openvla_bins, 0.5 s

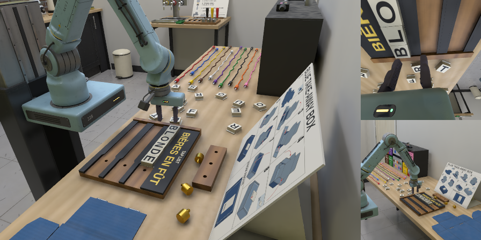R -62 -9 853, 3 87 49, -97 -9 22, 42. Base. Camera 473, -4 -87 -49

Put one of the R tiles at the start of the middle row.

141 113 178 128 118 121 148 128 128 128
